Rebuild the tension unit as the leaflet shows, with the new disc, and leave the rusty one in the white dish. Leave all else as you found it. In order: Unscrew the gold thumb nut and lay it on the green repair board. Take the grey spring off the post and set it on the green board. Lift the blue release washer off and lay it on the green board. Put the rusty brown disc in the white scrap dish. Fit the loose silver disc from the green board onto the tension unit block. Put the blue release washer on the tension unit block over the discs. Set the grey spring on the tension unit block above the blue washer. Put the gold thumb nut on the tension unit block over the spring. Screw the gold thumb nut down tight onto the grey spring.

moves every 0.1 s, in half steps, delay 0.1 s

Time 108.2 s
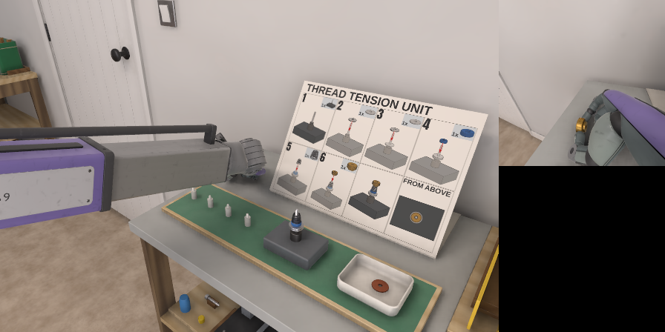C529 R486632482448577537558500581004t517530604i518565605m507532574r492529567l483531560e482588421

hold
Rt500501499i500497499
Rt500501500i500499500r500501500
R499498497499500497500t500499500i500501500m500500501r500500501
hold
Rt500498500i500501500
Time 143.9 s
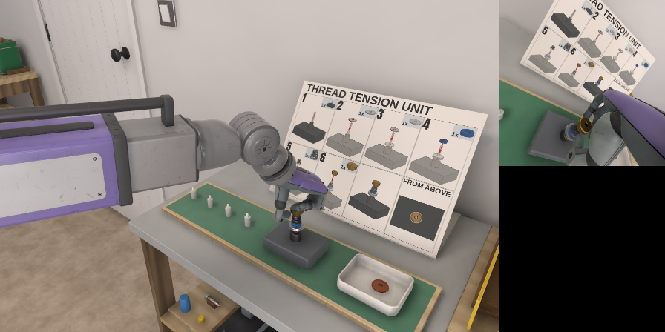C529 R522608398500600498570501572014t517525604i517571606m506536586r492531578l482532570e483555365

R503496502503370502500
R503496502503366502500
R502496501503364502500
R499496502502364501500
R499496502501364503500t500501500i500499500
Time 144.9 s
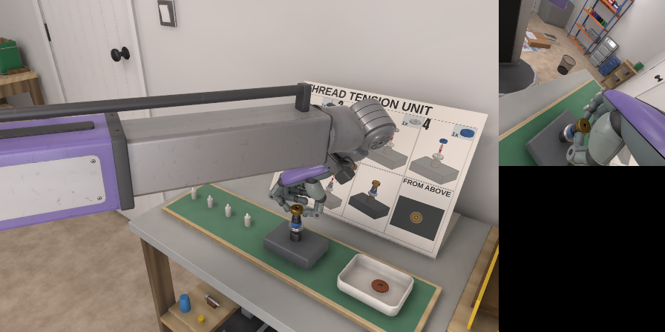C529 R522608399500600500407500537008t518528604i518566605m506536586r492531578l482532570e526556382

Rt499502498i500496498m500499497r500499496l501500498
Rt500504498i501494497m500498496l502499496
Rm500498496r500499496
R499498497500504500500t500507498i501493497m500498496r500499496l502499496
R501498498501540498500m500498496r500499496l501499496
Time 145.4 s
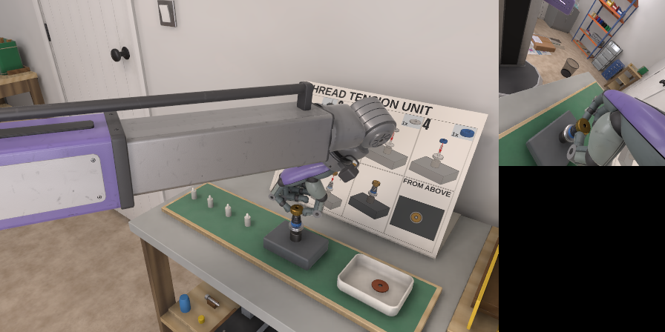C529 R522608399500600500407500536006t518529604i518565605m506534582r492530574l483531566e526556382

R501498498501588498500m500499496r500499496
R501498498501622498500m500499496r500499496l501499496
R500498496502634501500t501506498m500499496r500499496
R500498496502636501500m500499496r500499496l501500497
R500498496501636498500m500499496r500499496
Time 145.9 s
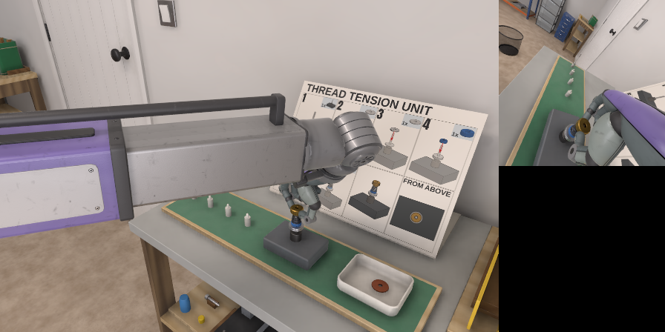C529 R522608399499600499473500596004t517530604i518564605m507532576r492529569l484529560e511556365

R499498497501634498500m500499496r500499496
R498498496501634498500t501505498r500500496l500501499
R498498496501630498500m500500497l500501499
R498498496499622497500l500501499
R497498498498618496500m500501498r499500497
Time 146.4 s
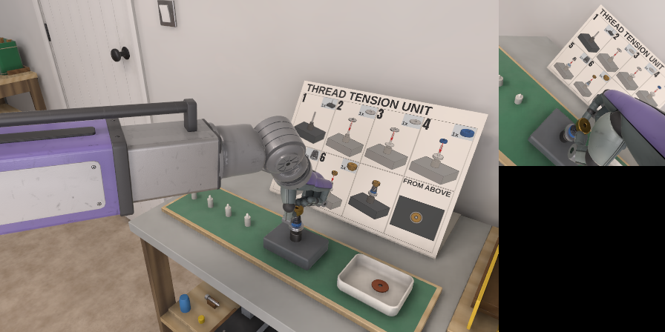C529 R522608398498600500572501569003t518530604i518565605m507532571r492528565l483531557e483555365

R497498498498618496500
R497498498498618496500
R496500500499626497500
R497498501499630497500
R498498499497634498500
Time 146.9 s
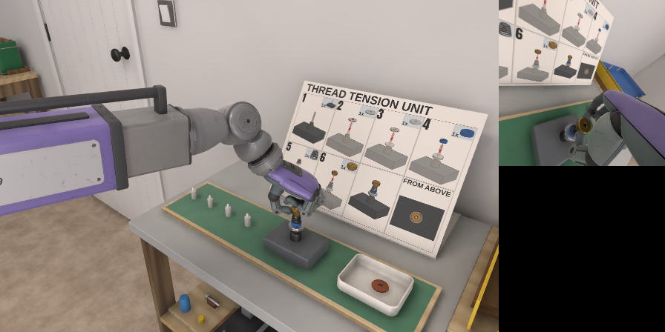C529 R522608398499600502597501475004t517530604i518565605m507532570r492528564l483531557e474555385

R498498499496636500500
R497498501497636501500
R499498502497638501500
R499498502496634502500
R499498502498620503500t501503499i501496499
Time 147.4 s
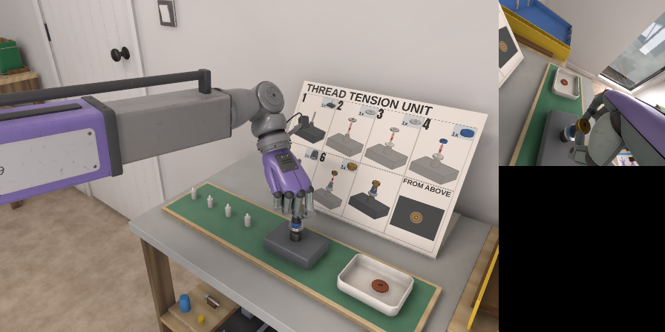C529 R521608399501600501520501402004t518530604i518565605m507532570r492528564l483531557e492556408

R500498500498574503500t500501500i500499500r500500499
Rt500499500i500501500r500500501l501500500
Rr499500500l499500500
R499498497500484500500t500499500i500501500r500500499l499500500
R499498497500442500500t500498500r500500499l500500501
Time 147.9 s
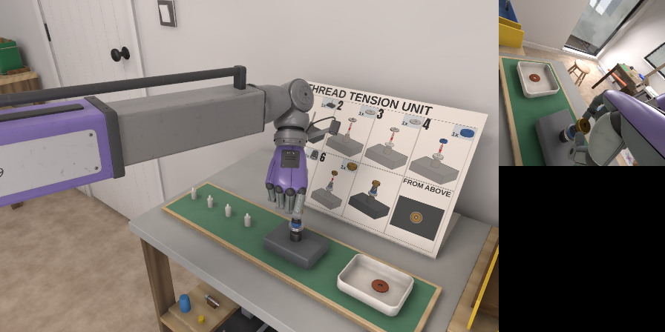C529 R521608399500600500490500400006t517529604i518567605m507532570r491528565l482531556e500556411

R498498496500400500500t500495501i500503500l501500500
R499498495500374500500t500494501i499504500
R500498496500366500500t500497500m500500501r500500501l501500501
R502498497501364498500m500501508r500501505l501499505
R502496497501364498500m500502509r500501506l500501509
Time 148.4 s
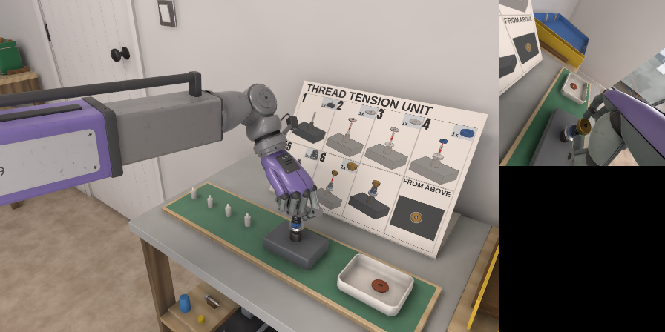C529 R522609398499600500577501436013t518524605i517571605m507532572r492528566l483530558e479556397

R500496496501366498500m500503510l500500506
R500496496502366497500m500503509r499502507l499502508
R501498498504372498500m500501503r499502506l500501506
R504496498504378498500m500501503r499502506
R504496498504382498500m500501503l500501503
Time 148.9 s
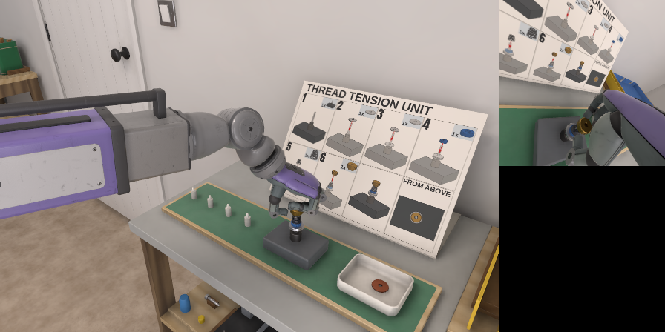C529 R522608398499600499593501537014t518524604i517571605m507535583r491531577l482531568e476555372

R504496498503382499500r500500501l500501502
R503498499503378499500l500501502
R503498502503372499500m500500502
R502498504503368502500
R501496503503364502500
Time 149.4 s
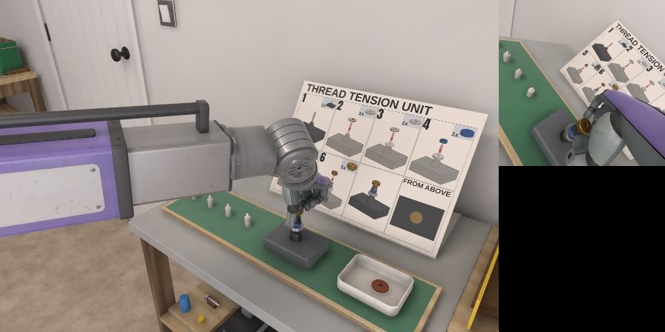C529 R522608399501600499517501599015t518524604i517571605m507536587r491531578l482532570e498556362

R501496503502364501500
R499496502502366501500t499501500
R499498502501366503500t500504500i501496500
R497498501498364503500t500505500i501495500
R498496499498394503500i501495500
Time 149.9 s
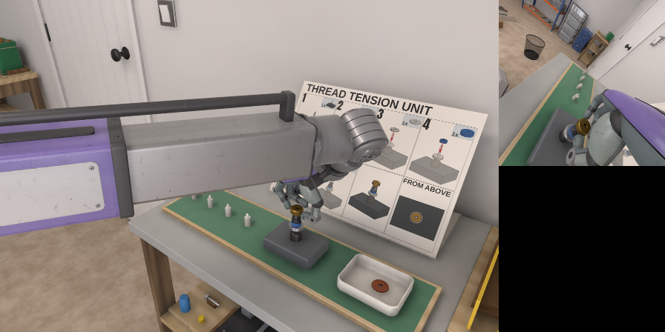C529 R522609399502600500418501558011t517527604i518568605m507536587r491531578l482532570e523556376

R499494502498444503500t500503500i500496500
R498496499499482502500t500499499i500499499m500500499
Rt500501498i500497498m500499497r500499497l501500498
R499498497t500504498i501494497m500498496r500499496l502499496
R501498498500510500500m500498496r500499496
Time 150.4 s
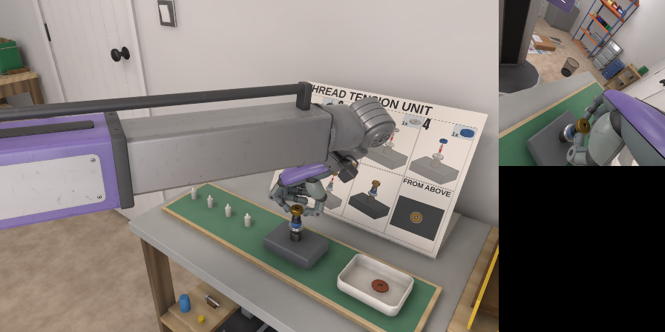C529 R522608399501600500407501536007t517528603i518565604m507535585r491531577l482532568e526556382

R499498497500550500500t500506498i501493497m500498496r500499496l502499496
R500498496500594500500t501506498m500498496r500499496l501499496
R500498496502618501500i501493497m500498496r500499496
R500498496502626501500m500499496r500499496l501499496
R500498496503626499500m500499496r500499496l501500496
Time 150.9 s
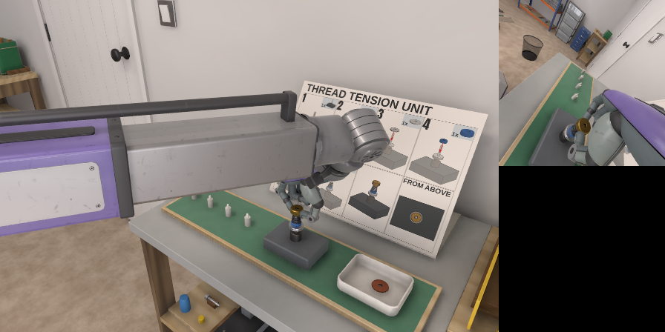C529 R522608399500600499453501588004t518530604i518564604m507532579r491529572l483530562e516556368

R499498495501626498500m500499496r500499496
R498498496501626498500m500499496r500499496l500500498
R498498496501626498500m500500496r500500496l500500498
R498498496499626497500
R496498495499626497500m500500498r500500496l500501499
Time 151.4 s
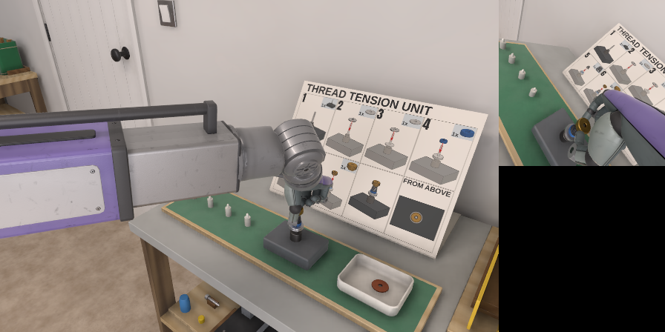C529 R522608398498600499552501585003t518530604i518565605m507532573r492528567l483530557e489555363

R495498497499624497500m500501498
R497498498500620496500
R497498498499622497500
R497498498499624497500
R497498501497626498500
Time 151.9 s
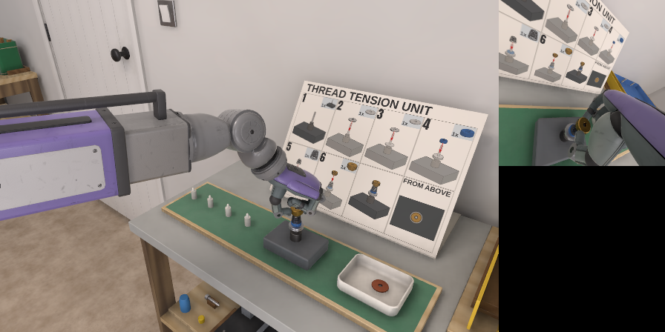C529 R522608398498600501600502499003t518530604i518565605m507532571r492528565l483531556e474555379

R497498501497626498500
R497498501497626498500
R498498499498626499500
R497498501497628501500
R499498502497626501500
